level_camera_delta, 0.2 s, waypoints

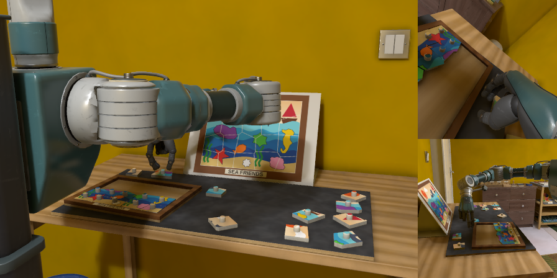R -146 363 1219, 1 100 -1, -94 1 33, 25, tips 15 26 125, 24 67 126, 7 67 125, -10 40 66, -22 39 59. Base. Camera 432, 0 23 97, 100 2 0

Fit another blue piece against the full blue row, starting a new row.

R495505553501488500501t500500500i500500500m500500500r500500500l500500500 B500500500
